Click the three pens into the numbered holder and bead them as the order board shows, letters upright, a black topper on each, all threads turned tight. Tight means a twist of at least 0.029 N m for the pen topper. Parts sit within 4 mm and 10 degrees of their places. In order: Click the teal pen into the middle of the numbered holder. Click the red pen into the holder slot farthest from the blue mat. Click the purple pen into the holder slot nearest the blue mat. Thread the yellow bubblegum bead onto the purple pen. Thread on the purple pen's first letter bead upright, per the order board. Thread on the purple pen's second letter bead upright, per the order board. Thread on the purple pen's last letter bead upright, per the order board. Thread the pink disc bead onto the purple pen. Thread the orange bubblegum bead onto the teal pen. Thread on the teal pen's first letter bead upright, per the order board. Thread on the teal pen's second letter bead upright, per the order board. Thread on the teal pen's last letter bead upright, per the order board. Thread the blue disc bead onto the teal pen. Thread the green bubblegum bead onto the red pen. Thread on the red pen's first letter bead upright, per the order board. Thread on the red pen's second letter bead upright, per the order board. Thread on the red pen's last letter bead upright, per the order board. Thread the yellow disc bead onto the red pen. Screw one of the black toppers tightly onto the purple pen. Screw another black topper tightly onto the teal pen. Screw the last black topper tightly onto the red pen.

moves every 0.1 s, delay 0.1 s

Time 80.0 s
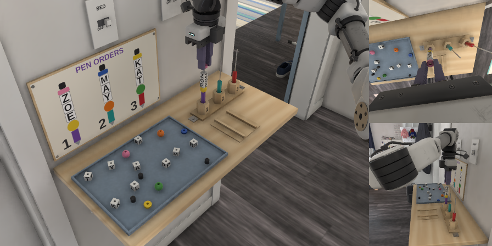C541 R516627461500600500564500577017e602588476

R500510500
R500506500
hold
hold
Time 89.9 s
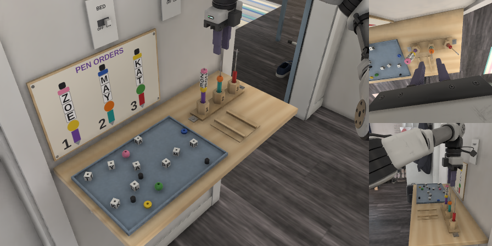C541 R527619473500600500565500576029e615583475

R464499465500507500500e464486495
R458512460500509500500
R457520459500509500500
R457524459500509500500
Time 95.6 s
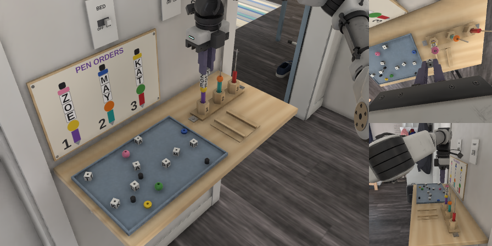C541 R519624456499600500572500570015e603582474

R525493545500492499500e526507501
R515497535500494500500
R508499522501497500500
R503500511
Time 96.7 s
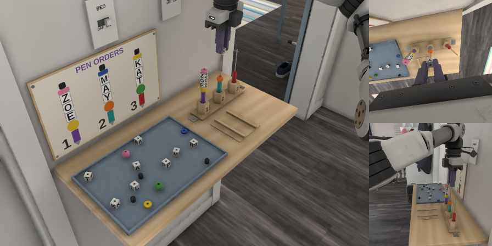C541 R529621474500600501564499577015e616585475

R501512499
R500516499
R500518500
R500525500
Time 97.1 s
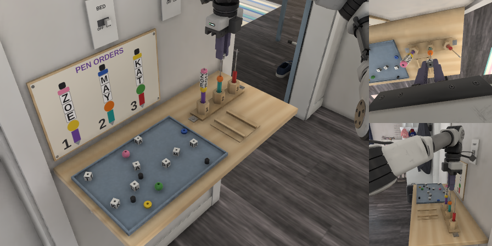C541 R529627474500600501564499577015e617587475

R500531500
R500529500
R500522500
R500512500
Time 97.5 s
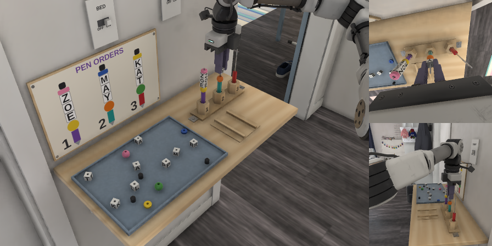C541 R529639474500600501564499577015e618593477

hold
hold
R500499500500500500514
hold
R500500500
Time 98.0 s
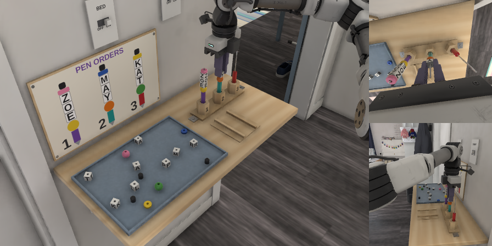C541 R529640474500600501564499577015e618594477

hold
hold
hold
R500491500
R500479500
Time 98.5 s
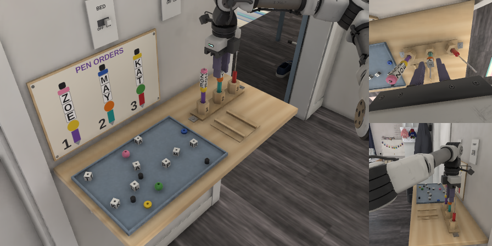C541 R529640474500600501564499577029e618594477

R500465500
R499456499
R496455495
R491462488499501500500
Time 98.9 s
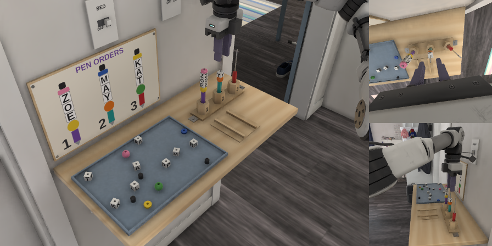C541 R528624474500600501564499577029e617588476

R480478476499504500500
R470496464500507500500
R465512457500508500500e465489496
R464522455500508500500e463495497
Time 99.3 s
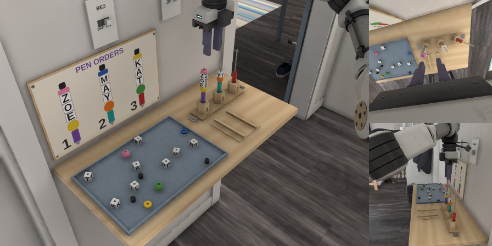C541 R518617462500600500569500572029e607581474

R464527456500508500500e460501497
R464529456500508500500
R465529455500508500500
R465528455500508501500
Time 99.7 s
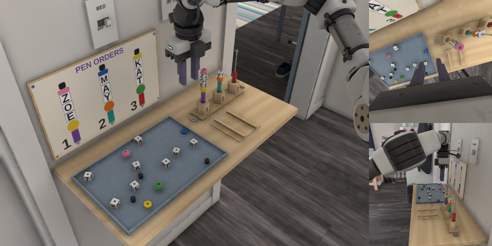C541 R503629442501600501578499563029e589580472

R464528456500508501500
R464528456499508501500
R464528456500508501500
R464528457500507500500
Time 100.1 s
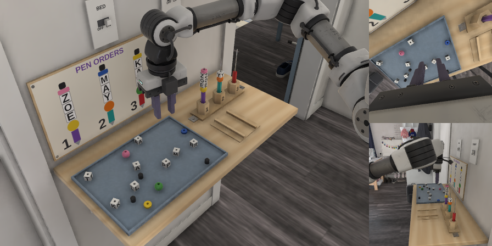C541 R487641422500600500585500553029e569583466

R467526460500507501500
R471522465500506501500
R479516474500505501500
R487510484
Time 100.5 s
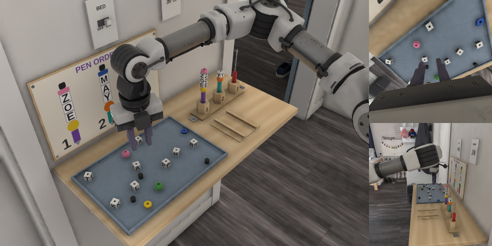C541 R474651406500600501590499544029e550588455

R494505493499501500500
hold
hold
R500500500500500501500
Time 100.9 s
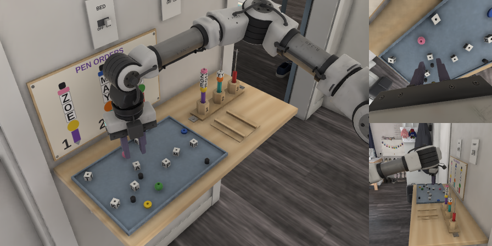C541 R471653403500600500591500543029e546589452

hold
hold
hold
R500506500
R500513500
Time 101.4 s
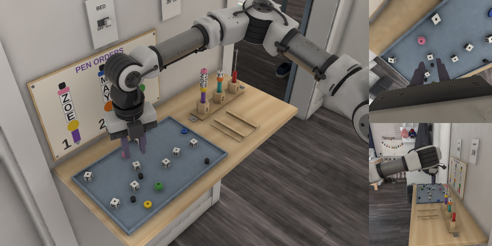C541 R471654403499600500591500543029e546590453

R500520500
R500522500
R500519500
R500513500
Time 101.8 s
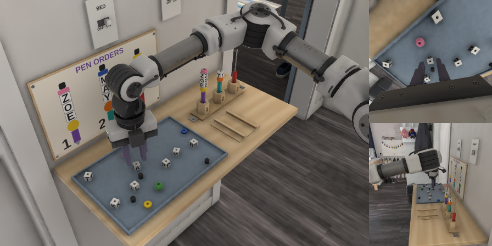C541 R471661403500600500591500542029e546593453

hold
R500502499
R500500500500500500471
R500500500
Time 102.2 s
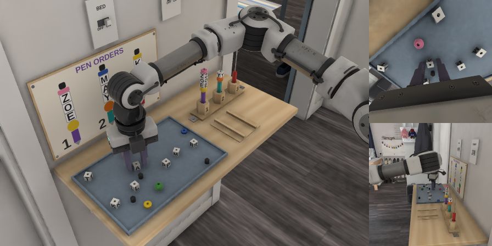C541 R471664403500600500590500543029e545595453

hold
hold
hold
hold
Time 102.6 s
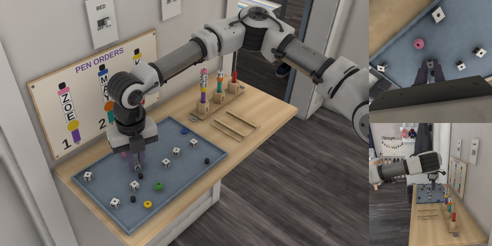C541 R471664403500600500591500543015e545595453

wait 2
R501490501
R503479504
R514471514500497500500
R526468526500495500500
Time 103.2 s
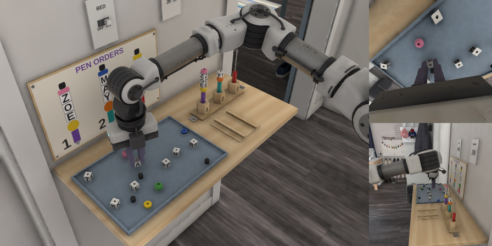C541 R472660404499600500591500543015e546592454

R536469536500494500500
R541472541500492499500
R543473542500491499500e553484523
R543473543500492499500
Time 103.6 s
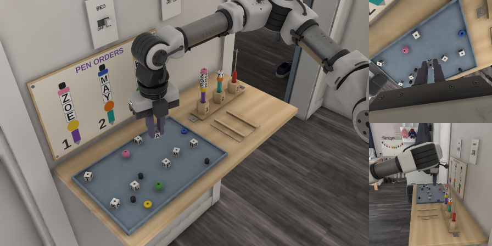C541 R486647418499600500586501551015e564585464

R544472543500492499500
R544472543500492499500
R543473543500491499500
R542473544500491499500
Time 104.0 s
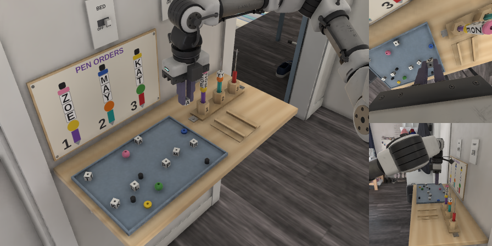C541 R505635436499600500579501561015e588581472

R540475548500492499500
R536479550500492499500
R528485551500492499500
R520491550500492499500
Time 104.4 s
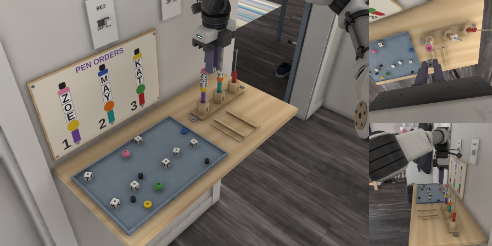C541 R522624457500600500570500571015e609582474

R512495539500495500500
R506499526501497500500
R502500513
hold
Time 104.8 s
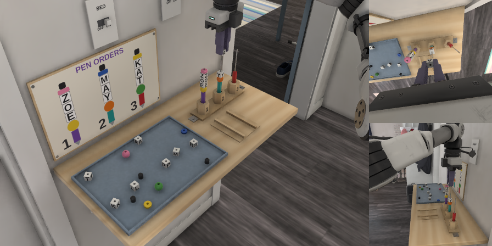C541 R529621474500600500564500577015e616585475

hold
hold
hold
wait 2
R500505499e501500500
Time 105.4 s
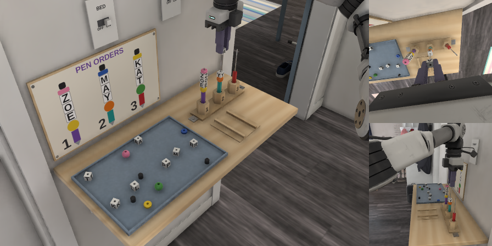C541 R529621475500600501564499577015e616585475

R500511499e503501500
R500513500
R500514500
R500519500
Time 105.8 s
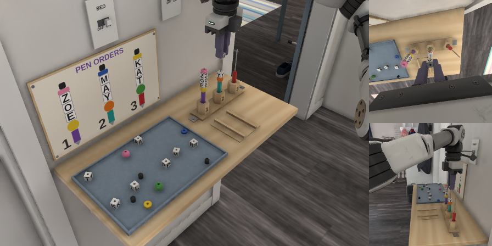C541 R529626474500600501564499577015e616585475

R500524500
R500522500
R500517500
R500509500
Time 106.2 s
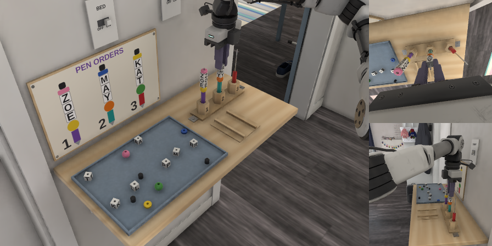C541 R529635474500600500564499577015e617590476

R500503500
hold
hold
R500501500500500500514
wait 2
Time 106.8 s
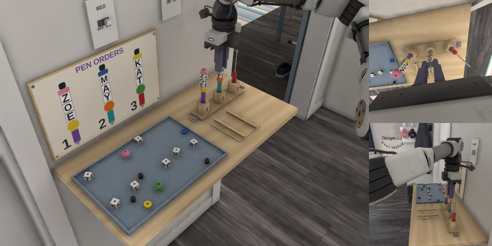C541 R529636474500600501564499577015e617591477

hold
hold
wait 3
R500491500
R500481500
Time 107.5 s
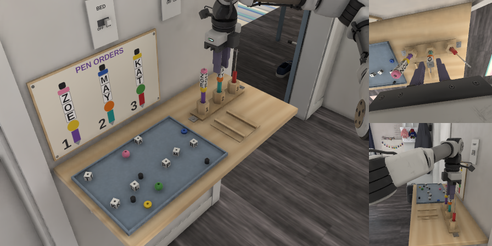C541 R529636474500600501564499577029e618591477

R499469497500499500500
R496462492500498500500
R489468481500497500500
R483482470500495500500
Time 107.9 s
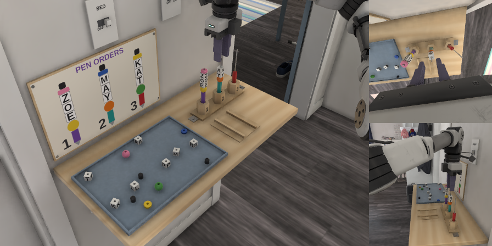C541 R528624473500600501563500578029e616585475

R477500460500492500500
R474515453500491500500
R473523451499490500500
R474526453499490500500
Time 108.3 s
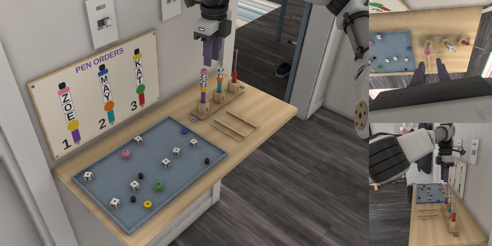C541 R519623456500600501554499584029e605583475

R475530454500491500500e464506498
R476532455500491500500e463507496
R477534457500490501500
R478536459499490501500
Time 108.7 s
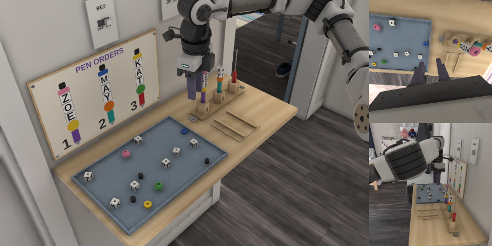C541 R507635436500600501541499591029e588586474

R480534464499492500500
R482529469500493500500
R487520477500495501500
R493512486500497501500
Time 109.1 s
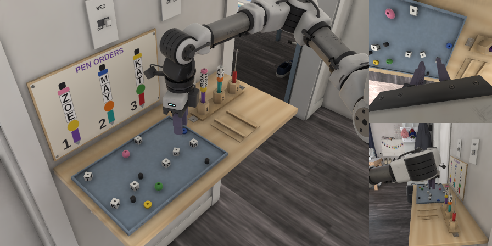C541 R498651418500600500528499596029e570593470

R497506494
R499502498
hold
hold
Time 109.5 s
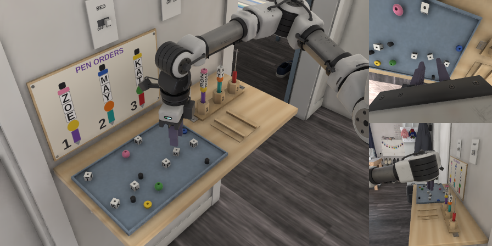C541 R496653416500600500527500596029e569594469

hold
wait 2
R500507500
R500514500
R500519500
